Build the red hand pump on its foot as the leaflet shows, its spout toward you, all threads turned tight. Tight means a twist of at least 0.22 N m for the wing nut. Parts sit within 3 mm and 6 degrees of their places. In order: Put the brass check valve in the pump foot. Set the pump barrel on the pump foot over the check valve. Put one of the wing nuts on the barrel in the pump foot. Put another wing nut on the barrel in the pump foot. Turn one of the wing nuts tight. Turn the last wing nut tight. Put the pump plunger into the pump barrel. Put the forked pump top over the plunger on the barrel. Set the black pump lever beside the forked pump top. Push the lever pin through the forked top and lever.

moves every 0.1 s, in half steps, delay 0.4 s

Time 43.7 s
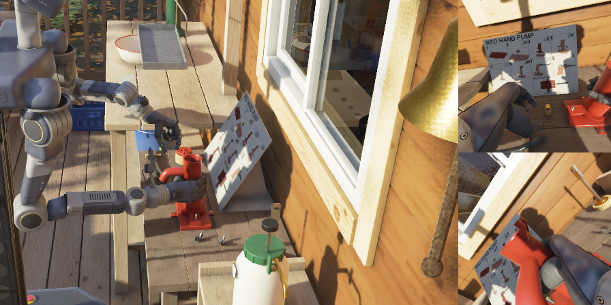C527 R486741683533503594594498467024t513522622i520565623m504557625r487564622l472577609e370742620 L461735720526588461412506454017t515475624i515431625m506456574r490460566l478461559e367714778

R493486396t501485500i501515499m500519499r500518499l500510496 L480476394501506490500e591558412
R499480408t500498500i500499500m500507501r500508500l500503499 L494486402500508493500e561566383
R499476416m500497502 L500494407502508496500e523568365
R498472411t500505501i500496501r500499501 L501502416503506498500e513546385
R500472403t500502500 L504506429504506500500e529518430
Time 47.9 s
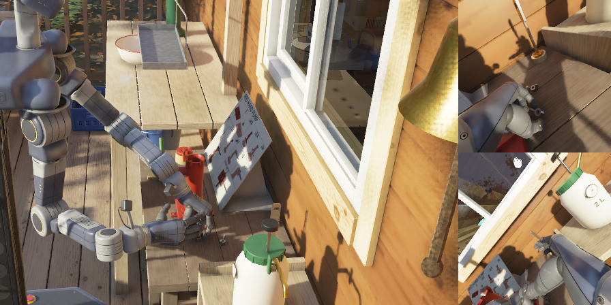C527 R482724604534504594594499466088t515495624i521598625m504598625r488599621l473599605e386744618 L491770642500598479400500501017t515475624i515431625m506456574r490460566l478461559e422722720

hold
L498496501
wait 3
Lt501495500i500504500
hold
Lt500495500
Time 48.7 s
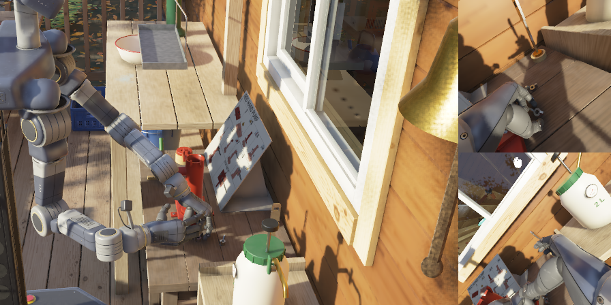C527 R482724604534504594594499466088t515495624i521598625m504598625r488599621l473599605e386744618 L491771642500598479400500501017t515475624i515431625m506456574r490460566l478461559e422722720

Lt500496500i500504500
Lt500497500i500504500
Lt500497500
Lt500496500i500504500
Lt500499500i500501500
Lt500494498i501506498m500500499r500500499l501500499
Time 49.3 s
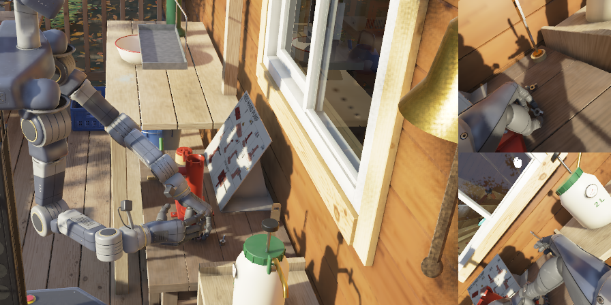C527 R482724604534504594594499466088t515495624i521598625m504598625r488599621l473599605e386744618 L491771642500598479400500501008t515469624i515436625m506456574r490460566l478461559e422722720

Lt501489496i502512496m500500497r500500497l501500497
Lt501485495i502515495
Lm500500497r500500497
Lm500500497r500500497l501500498
Lm500500497l501500498
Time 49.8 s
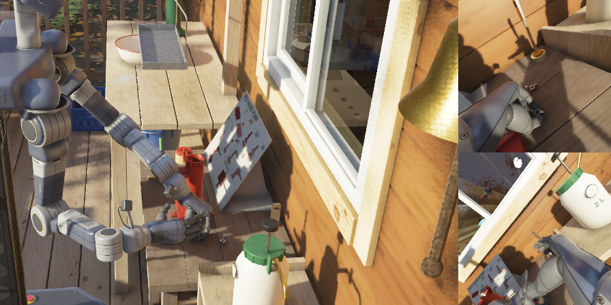C527 R482724604534504594594499466088t515495624i521598625m504598625r488599621l473599605e386744618 L491771642500598479400500501005t515467624i516439625m506456574r490460566l479461559e422722720

Lm500500497r500500497l500500498
Lm500500497r500500497l500500498
hold
Ri500501500m500499500 Lm500500497r500499497l500499498
Rt500498500i498503500m500488500r500492500l500498501
Rt500495499i496505499m500461485r500470494l502480505 Lm500500497
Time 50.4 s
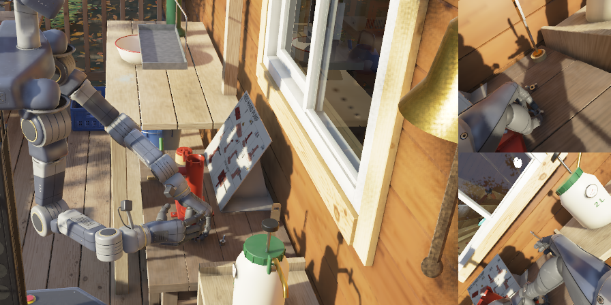C527 R482724604534504594594499466088t515495624i521598625m504598625r488599621l473599605e386744618 L491771642500598479400500501004t516467624i516440625m506456569r490460561l479461555e422722720

Rt500494499i495506498m501449460r501445469l505451495 Lm500499498r499499499l500499499
Rt500494499m502461453r502451451l506442468
Ri498503499m502483469r502473454l504463453
Rl502487462 Lm500500499r500498499l500499499
Rm500499494l500502483
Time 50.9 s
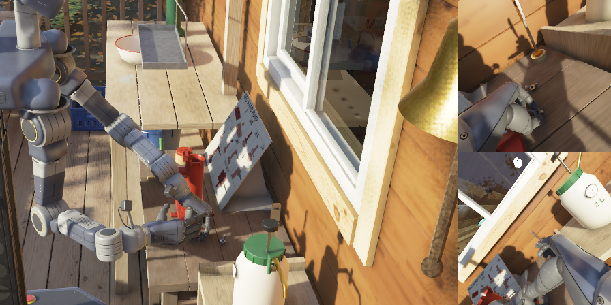C527 R482724604534504594594499466079t515493624i518602625m504572618r488579619l474587609e386744618 L491771642500598479400500501004t516467624i516440625m507456564r491459557l479460552e422722720

Rr500501497l500500494
R502502506494500502500t500508502i499492502r500500498l500501496 L498488504e508494505
R509510514482498505500t500512502i499488502 L499468506e511490510
R514518522470498509500i499488501 L489448509e507492515
R519522526465498513500t500511500i500488500 L473438513500502500500
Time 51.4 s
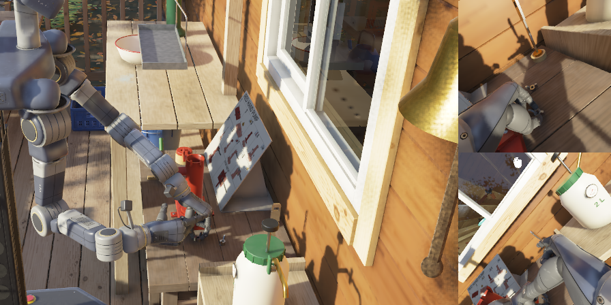C527 R482724604534504594594499466072t515488623i516606624m506544577r490540568l479539563e386744618 L491771642500598479400500501004t516467624i516440625m507455563r490457556l478458551e422722720

R518524529465498515500t500509500i500489500 L452434518500506500500
R518528529465500515500t500509499i500488500 L433432521500508500500
R522528531465504513500t500510500i500488500 L420430523500510500500
R523530533465506513500t500510500i500489500 L414430521500510500500e489506531
R524536537465508515500t500511500i500489500 L415430526501510502500
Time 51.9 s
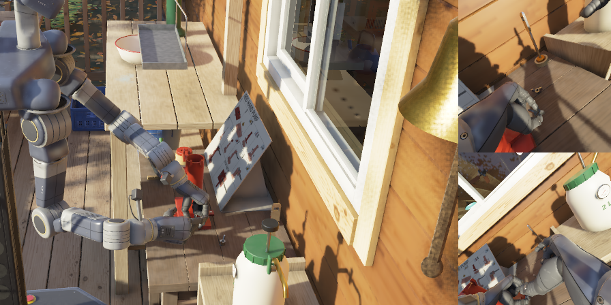C527 R486730609531527591595500468050t515502625i515590625m506544574r490540566l479539560e388744617 L488759644500598479400500502004t516466624i516440625m507455562r490457556l478458551e423721723

R526540538467510516500t500509500i500495500 L416430532501510502500
R527542539469514515500t500509500i500495500 L421434543501508502500
R530544543469518515500t501507499i502489498m500500499r500500499 L430442561
R531548545471524514500t500501500i500497500m500500501r500500499 L445452573e476506541
R531550545474528512500t501508498i501491498m500501500 L458464576499498503500e473506543
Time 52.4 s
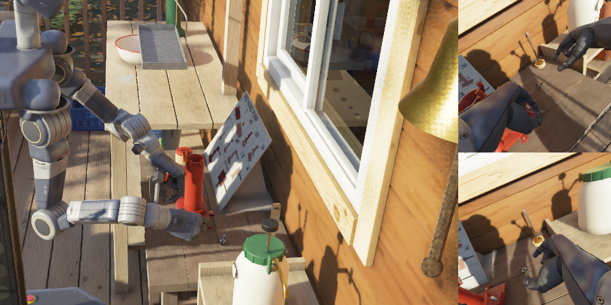C527 R492740617529559576593502463026t515517625i515573626m506543574r490540566l479539560e388744615 L466740650499598479401501510004t516466624i516440625m507455562r490457556l478458551e419723732

R527546539481526507500t499500500i499504501m500500501r500500501 L472478568501496502500e471508537
R522536531486522504500r500500501 L484488550501496502500e477506527
R513522518491516501500t499497501 L491492546501496502500
R504508507496508500500 L495496560500492500500
L507504574500486500500
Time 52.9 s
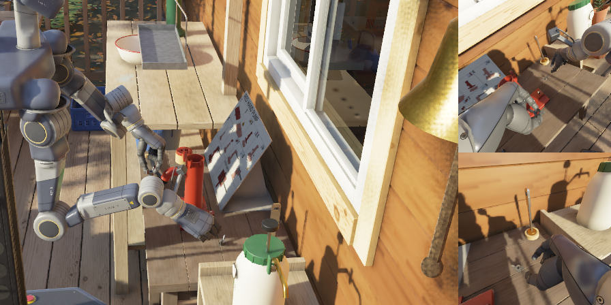C527 R501754628532579552584502446013t515526624i516564625m506544574r490540566l479539559e389744614 L451727667498598479401500512004t516466624i516440625m507455562r490457556l478458551e413725741

L525520577500480500500
L547538563500476500500e453516516
R499500498 L566556541501474502500e472512504
L578566526503472501500e489508493
L582568517502472499500e500506488
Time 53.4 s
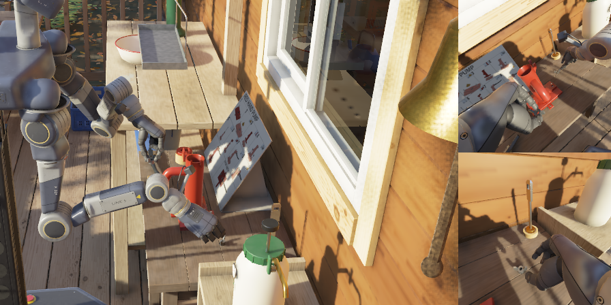C527 R504758631536582545578500438017t515524625i515569626m506543575r490540566l479539559e391744613 L452727684499598479400500503004t516466624i516440625m507455562r490457556l478458551e403729748

L577568513501474497500e510502486
L571564512501474497500
L555554508499480498500
L530544502499490498500
L510530501
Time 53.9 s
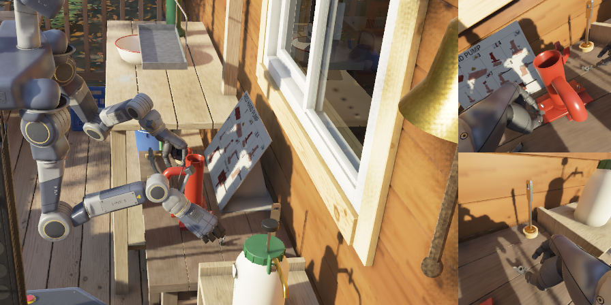C527 R504758631536582545578500438017t515524625i515569626m506543575r490540566l479539559e391744613 L471743694504598480402499478004t516466624i516440625m507455562r490457556l478458551e396732749

hold
L499502498
hold
hold
L497498499
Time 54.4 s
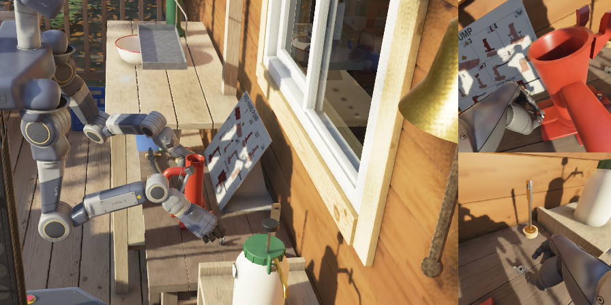C527 R504758631536582545578500438017t515524625i515569626m506543575r490540566l479539559e391744613 L481756695506598480406499467004t516466624i516440625m507455562r490457556l478458551e397733746

R499502503
R505514508500498500500
R513530518500496500500
R519544523500496500500
R522548527
R516538521
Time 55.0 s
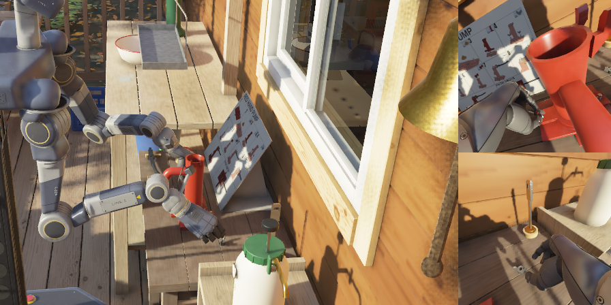C527 R504759631536582545578500438017t515524625i515569626m506543575r490540566l479539559e391744613 L481756695507598480406500467004t516466624i516440625m507455562r490457556l478458551e397733746

R509526514
R503512508
hold
hold
hold
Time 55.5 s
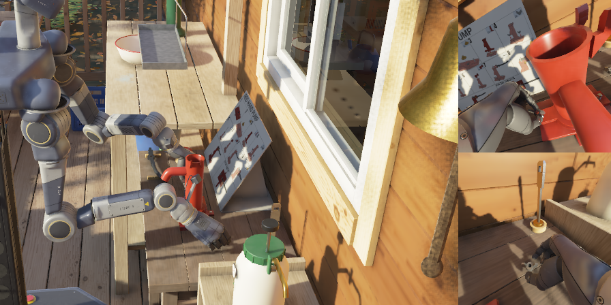C527 R509769637534582545580500440017t515524625i515569626m506543575r490540566l479539559e394744613 L481756695507598480406500467004t516466624i516440625m507455562r490457556l478458551e397733746

hold
Rt501500500
R499498498
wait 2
R499498498
hold
Rt500505500i500495500
Ri500494500
Rt500505500i500494500
Rt499505500i500494500
Rt499504500i500494500
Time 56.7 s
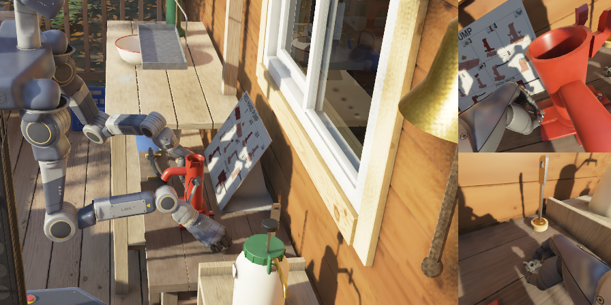C527 R510771638534582545580500440017t515524625i515569626m506543575r490540566l479539559e395744613 L481756695507598480406500467004t516466624i516440625m507455562r490457556l478458551e397733746

Rt500504500i501494500
Rt500501499i500497499
Rt501507498i501492497m500500499r500500499l500500499
Rt501514496i502487495m500500497r500500497l500500497
Rt502517494i503485494l501500497
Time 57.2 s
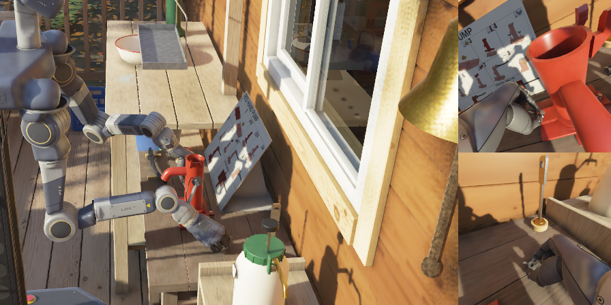C527 R510771638534582545580500440006t515531625i515561626m506543574r490540566l479539559e395744613 L481756695507598480406500467004t516466624i516440625m507455562r490457556l478458551e397733746

Rm500500497r500500497
Rt502517495i502485495m500500497r500500497l501501498
Rt502516495m500500497r500500497l501500498
Ri502484494m500500497r500500497l500500498
Rm500500497r500500497l500500498
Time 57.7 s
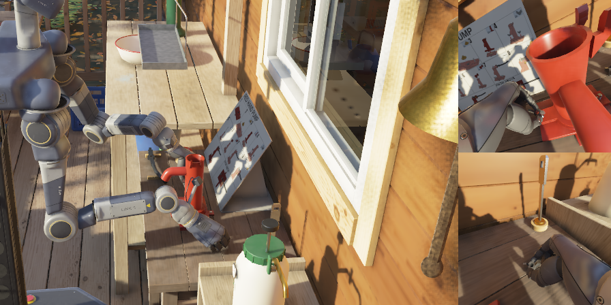C527 R510771638534582545580500440004t515532624i516558625m506543572r490540564l479540557e395744613 L481756695507598480406500467004t516466624i516440625m507455562r490457556l478458551e397733746

R497496499
R494480494m500500497r500501497l500501498
R490464492500498500500
R482458497500496500500m500500497l500501498
R470458509500492500500
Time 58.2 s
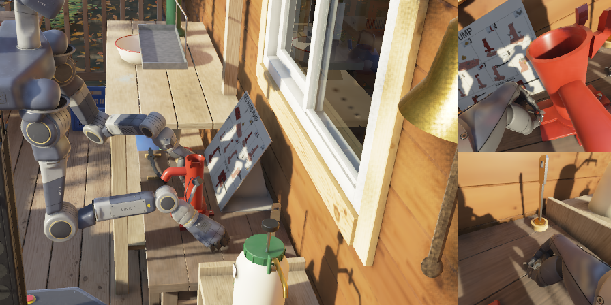C527 R510771638534582545580500440004t515533624i516559626m506544568r490540560l479540554e395744613 L481756695507598480406500467004t516466624i516440625m507455562r490457556l478458551e397733746

R457462532500488500500m500501498r499501499l500501499
R445466556500482500500
R440466569500478500500
R439466572500476500500r500502499
R447474562500480500500
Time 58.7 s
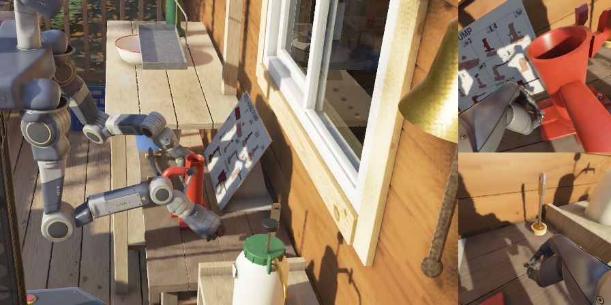C527 R505762638533582547582500443004t515533624i516559626m506544564r490541557l478541551e393744613 L481756695507598480406500467004t516466624i516440625m507455562r490457556l478458551e397733746

R459484547501486502500
R475502528501492502500
R489516512500494500500
R495514503
hold
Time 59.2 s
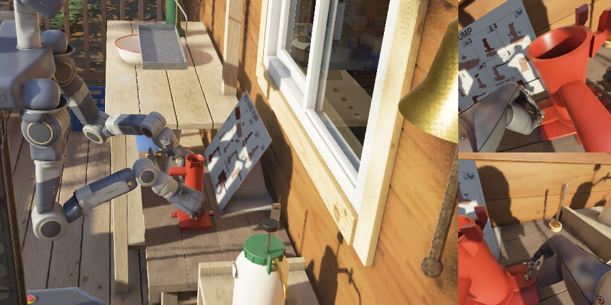C527 R490754656523582552591500459004t515533624i516559626m506545563r490543556l478542551e386744613 L481756695507598480406500467004t516466624i516440625m507455562r490457556l478458551e397733746

hold
hold
R500506500 L502506499502500503500
R502516499 L503512498503500508500
R502520499 L502516499
R501520497 L500518500501500502500
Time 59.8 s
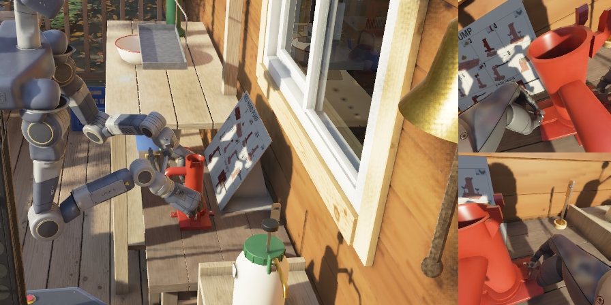C527 R487756658521582553593500462004t515533624i516559626m506545563r490543556l478542551e384744613 L481756695507598480406500467004t516466624i516440625m507455562r490457556l478458551e397733746

R497518499 L497518499
R497514499t503515495m500500499 L497516499
R498508501499500498500 Lt499486495
L498502501
hold
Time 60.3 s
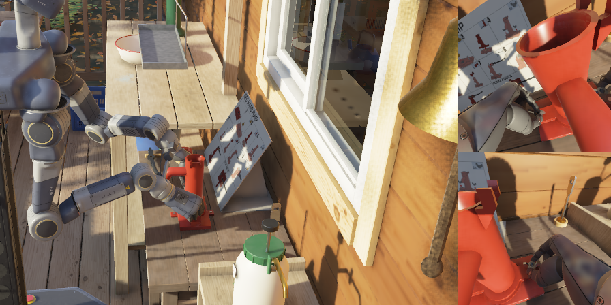C527 R488760658521582553593500463004t515533624i516559626m506545563r490543556l478542551e383744613 L482760695503598481406497467004t516466624i516440625m507455562r490457556l478458551e398733745

hold
R496502500t501508498i501492497 L496500498t500493498i501507498
R494500502498498501500t499500500i500499500 L493500497t501500500i500500501
R494500502494494499500t500498500i500501500 L492500495501504497500t500502500i500499500
R493500500492488495500t500497500i500502500 L490498495501508497500t500503500i500498499e491500508
R492498498490480492500t500496500i500502499 L490498495501514494500t500505500i500498499
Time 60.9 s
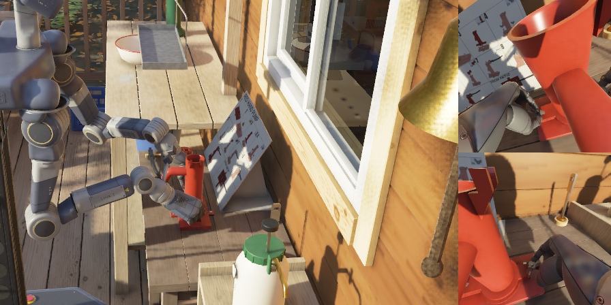C527 R488762658522582552593499462004t515533624i516559626m506545563r490543556l478542551e382744613 L482762695503598481406497467004t515466624i516440625m507455562r490457556l478458551e397734745

R492496498487472491500t500492500i499507499m500500502r500499502l500499501 L490496495502518492500t500509500i500494499m500500502r500501502l500501501
R492496495482466490500t500484500i500516498m500497504r500497503l500500503 L488496496502522489500t500516501i501485500m500501507r500503503l501503503
R493496493480464487500t500478500i500526498m500499507r500499505l500499503 L488498496504524488500t500523501i501475499m500502508r500502506l500501504
R494496490480460487500t500481500i500522499m500500506r500499503l501498506 L490498499504526488500i501478499m500501508r500501504l500501503
R496496490479458485500i500510500m500500506r500501505 L491498501504528488500i500491500m500500505r500500503l500499504
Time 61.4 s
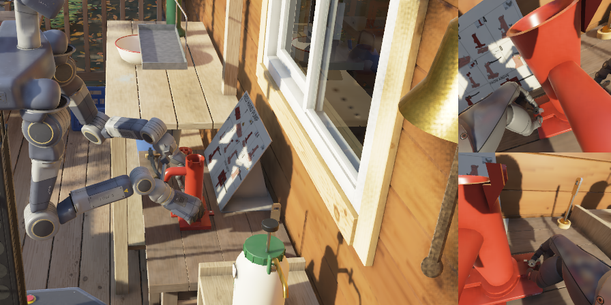C527 R487762658520585550596495471009t515530624i515564626m506545562r490543556l478542551e380744613 L480762694505598482404500472010t515469624i515433625m507455562r490457556l478458551e395734746

R498496489479458485500i500500501m500500505r500499505l500500503 L489500502505528485500i500501500m500500503r500500502l501501504e469500518
R495498489477458486500t500499500m500500504r500499505l500500502 L489500502503526486500i499504501m500500502r500500502l501501504e470498519
R495498489477460486500 L490500504504526488500r500500502
R495498489480462487500 L489502502504524488500r500500502
R495500489484468489500 L490502504504520491500r500500502
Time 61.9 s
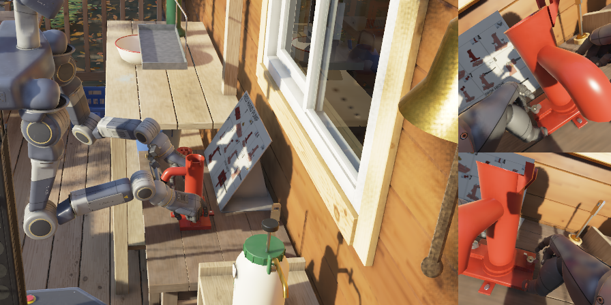C527 R485762656514591539598482508046t515506624i515591624m506544570r490541561l479540557e380744614 L478761694511598484401511496046t515493625i516408625m507457572r490460561l478460555e386736748

R495500492486474492500l501500501 L490502504503516493500r500500502
R493500493490480495500 L490502504501512494500
R491500494495488496500 L489502502500508496500
R492500495498494497500
L496498500500502500500
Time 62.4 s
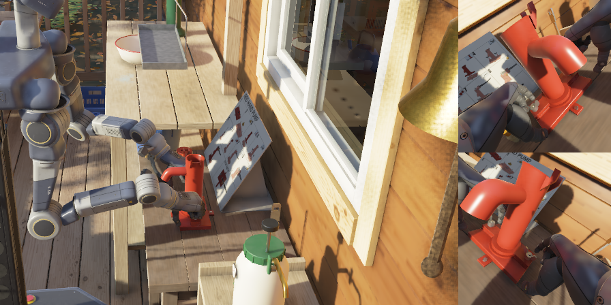C527 R484762653513596526586476545046t515505624i515588625m506544574r490540566l478540559e384744614 L476762695519597484404522519045t515494625i515411626m507457574r490460565l479461559e379735753

hold
hold
hold
hold
L499500498
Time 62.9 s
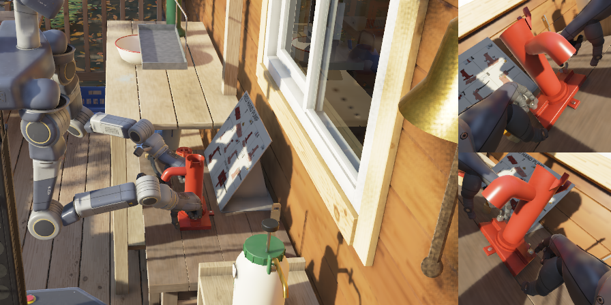C527 R483762651514596522579475556046t515505624i515588625m506544574r490540566l479540560e384744615 L475762695521596483406524525045t515494625i515412626m507457574r490460566l479461559e377733756

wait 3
R492500491 L489500493
R484500482 L480500487
R472498482 L469498492
R464498492 L461498499
R463500509 L464500514i501504500
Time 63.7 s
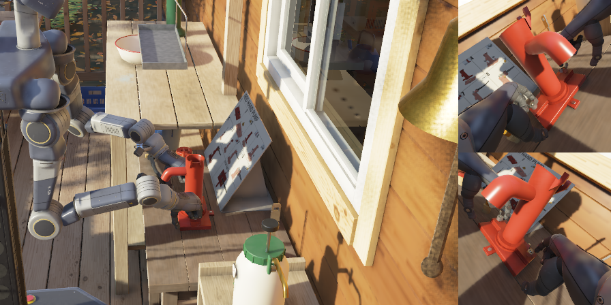C527 R483762651514596522580475555046t515505624i515588625m506544574r490540566l479540560e384744615 L475762695520596483406524526045t515494625i515412626m507457574r490460566l479461559e377733756

R470500524i501496500 L476500529i501505500
R484500534i501495500 L493500538i500505500
R498500537i502496500 L508500535
R511500536i502499501 L522500531i499501500
R524498527 L530500521
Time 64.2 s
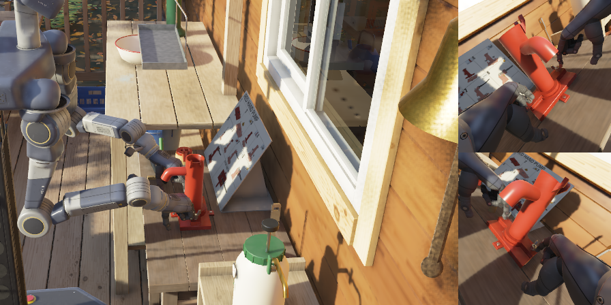C527 R476762650514596522580475555047t515505624i514591625m506544574r490540566l479540560e377743616 L467762695521596483406524526046t515494625i515409625m507457574r490460566l479461559e370734756

R532498513i501504500 L535502506i498499500
R535500499 L533500489
R530500483500500500500i500507500 L525500477i499496500
R522498472i499507500 L516500469i499494500
R511498465i499506500 L500498462i500493500
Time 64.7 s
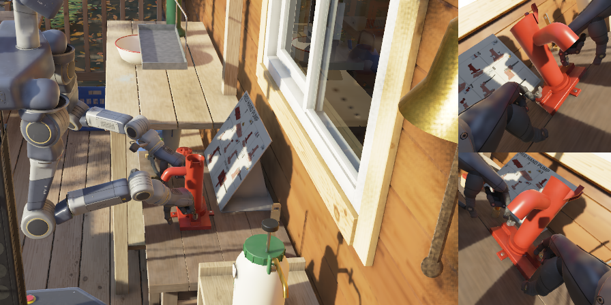C527 R478762658514596522580476555043t515505624i516583626m506544574r490540566l479540560e379744614 L471762703520596483406524526043t515494625i516416626m507457574r490460566l479461559e371730762

R499498461i498504499 L485498462i501493499
R482500464 L472498468
R471498473i498499499 L466498479
R464500488i498496500 L461496494
R462500503i499493501 L463498509i502504501
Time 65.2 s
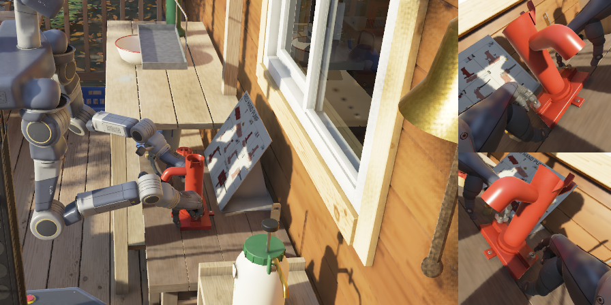C527 R484762653514597522579476556047t515506624i517591626m506544574r490540566l479540560e385744614 L476763697520596483406524525045t515494625i513412626m507457574r490460566l479461559e378732758

R467500519i500492501 L473500524i502506501
R476500529i501491501 L485500533i501507501
R489500535i502493501 L499500536i500507501
R503500538 L513500532i499506501
R519500533i502499500 L526500526i498505501
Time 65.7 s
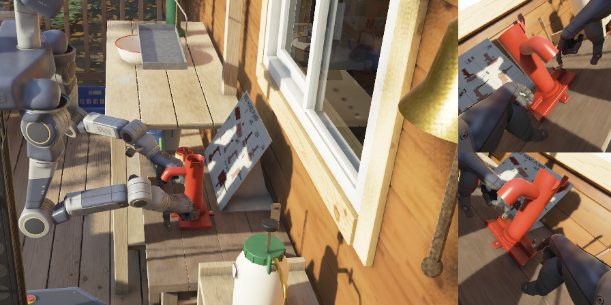C527 R477762649514596522580476555048t515506624i513593625m506544574r490540566l479540560e378743616 L468763695521596483406524525048t515494625i516406624m507457574r490460566l479461559e371734756

R530498521i502502500 L533500515i498502500
R534500505i502505500 L534500497i498500500e537498498
R532500491i501508500 L530500483i499497499
R525498477i500509500 L521500473i499494499
R517498468i499508499 L508500464i499492499
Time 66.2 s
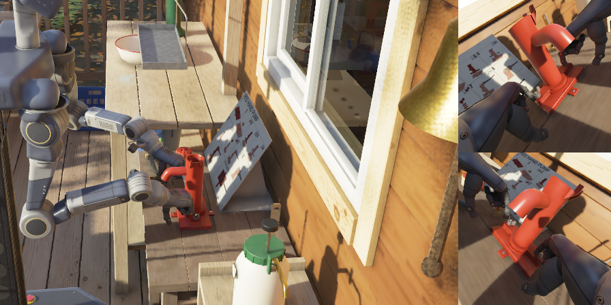C527 R477763657514597522580476555042t515505624i515581625m506544574r490540566l479540560e378743615 L470763702520596483406524526043t515494625i516416626m507457574r490460566l479461559e371730762

R504498462 L494500461i500491500
R490500461i498503499 L479498463i501493500
R475500468i497500500 L468498473i502496500
R466498479 L463498486
R462498496i498495501 L461498501i502502500
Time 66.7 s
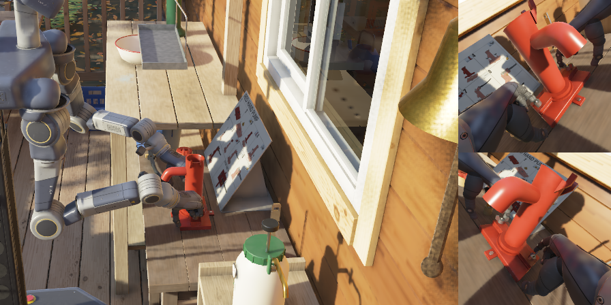C527 R484763654514597522579476556046t515506624i517590625m506544574r490540566l479540560e385744614 L476763698520596483406524525044t515494625i513414625m507457574r490460566l479461559e378731759

R464500511i499492501 L466498517i502505501
R473500524i501491501 L479500530i501507501
R482500535i502491501 L492500536i500508501
R498500537 L508500535i499507501
R511500536i503497501 L521500529i499505500
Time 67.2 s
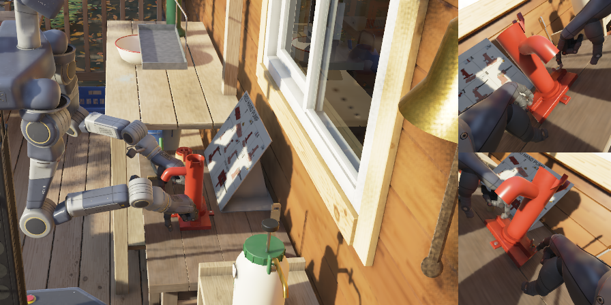C527 R477763649514596522580476555049t515505624i513595624m506544574r490540566l479540560e378743616 L468763694521596483406525525049t515494625i515405624m507457574r490460566l479461559e372733757

R524500527i502500500 L531500518
R532500513i502503500 L535500506i498500500
R534500497i501506500 L531500490
R530500483i500508500 L525500477i498496500
R522498472i499509499 L515500467i499494499
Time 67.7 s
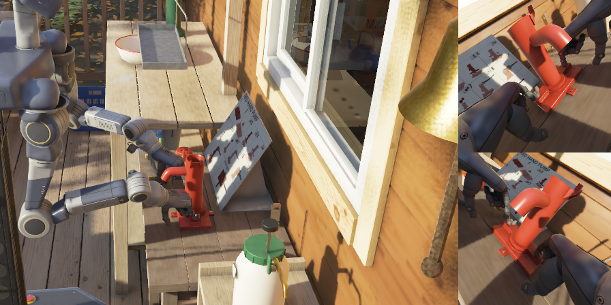C527 R476763657514596522580476555043t515505624i515582626m506544574r490540566l479540560e377743615 L469763702520596483407524526043t515494625i516415626m507457574r490460566l479461559e370729763

R511498462 L501500461i500492499
R496498460i498505499 L485498462i501492499
R480498465i498502500 L471496466
R470498474i498499500 L463498479i502498500e478506495
R464500488i498496500 L460498492
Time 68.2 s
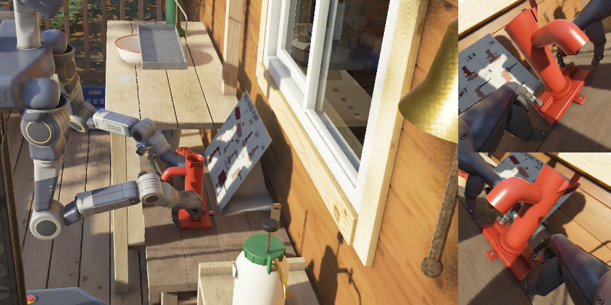C527 R484763655513597522579476556045t515506624i517588626m506544574r490540566l479540560e385744614 L476763698520596483406524525043t515494625i514416625m507457574r490460566l479461559e378731760

R463500505i499494501 L465498513i502504501
R467500519i500492501 L473500524i501505501
R479500530i501492501 L485500533i501507501
R490500537i502493501 L499500536i500507501
R505500537i503496501 L516500533i499507501
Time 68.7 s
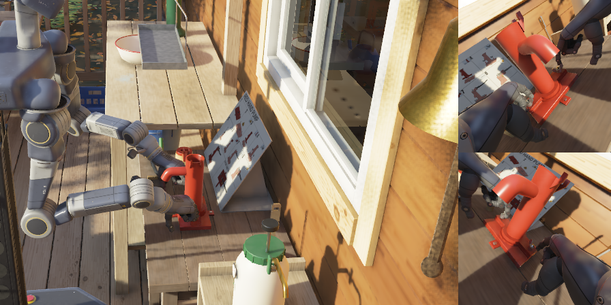C527 R478763648514596522580476555049t515505624i513595624m506544574r490540566l479540560e379744616 L469763694521596483406524525048t515494625i515406624m507457574r490460566l479461559e374733757

R519500533 L528500525
R529500520i502502500 L532500513i498502500
R535500506i501504500 L534500497i498499500
R532498491i500507499 L529500482i498496500
R525498477i500508499 L520500471
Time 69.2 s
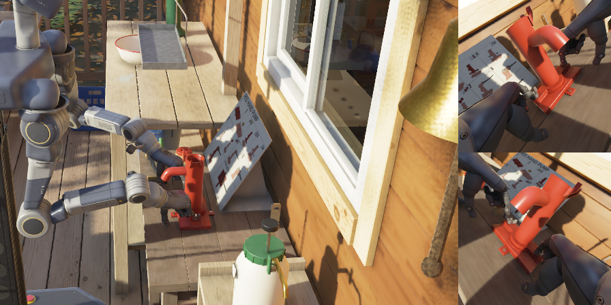C527 R476763656514596522580476555043t515505624i515583626m506544574r490540566l479540560e376743615 L468763701520596483407524526044t515494625i517414626m507457574r490460566l479461559e371729764

R516498466i499508499 L506500465i499492499
R503498460i498506499 L494498461i500492499
R488498463i498504500 L479498463
R475500468i498500500 L467496471i502496500
R467500481 L461496487i503500500
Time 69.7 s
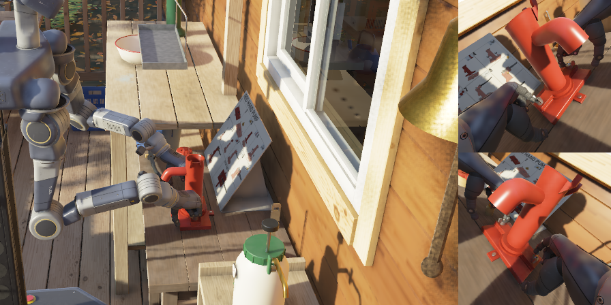C527 R483763655513597522579476556045t515506624i517587625m506544574r490540566l479540560e385744614 L476764699520596483406524525043t515494625i513417626m507457574r490460566l479461559e378730762

R463500495i498494500 L462498500
R474498504i499492501 L474500507i503506501
R485498510i501489502 L486498509i502511502
R493498507i503486502 L495498503i501515502
R495498503i504485502 L496498498i500517502
